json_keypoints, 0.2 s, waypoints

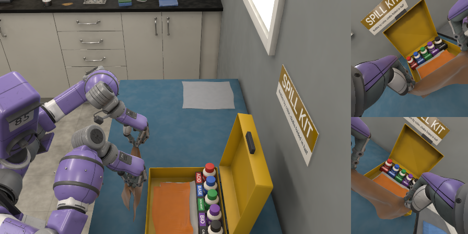R 505 -84 1021, 0 0 -100, 100 -1 0, 0, tips 15 35 123, 23 47 125, 6 49 122, -10 43 56. L 506 95 1021, 0 0 -100, -100 1 0, 0, tips 14 -37 123, 22 -44 123, 6 -50 125, -11 -43 56. Base. Camera 621 -795 1838, 1 78 -62, 100 -2 0
{"right": {"points": [505.2, -83.7, 1141.4, 495.3, -83.5, 1021.4, 515.3, -83.6, 1021.4], "thumb": [14.9, 35.3, 123.0], "index": [22.8, 47.4, 124.7], "middle": [6.5, 49.2, 121.8], "ring": [-10.2, 43.4, 55.6]}, "left": {"points": [505.4, 95.1, 1140.8, 495.8, 95.1, 1020.7, 515.8, 94.9, 1020.8], "thumb": [14.4, -37.3, 122.5], "index": [22.2, -43.8, 123.4], "middle": [5.8, -50.0, 124.8], "ring": [-10.8, -42.8, 55.5]}, "base": [0.0, 0.0, 0.000]}

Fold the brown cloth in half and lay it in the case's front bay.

{"right": {"points": [504.4, -82.6, 1141.9, 494.6, -82.5, 1021.9, 514.6, -82.6, 1021.9], "thumb": [17.2, 51.4, 117.2], "index": [19.7, 36.5, 119.8], "middle": [6.0, 46.4, 120.2], "ring": [-10.2, 42.8, 55.7]}, "left": {"points": [504.6, 96.1, 1141.1, 495.1, 96.1, 1021.0, 515.1, 95.9, 1021.1], "thumb": [17.1, -52.8, 116.8], "index": [19.9, -36.8, 120.0], "middle": [5.2, -41.2, 120.4]}, "base": [0.0, -8.7, 0.000]}
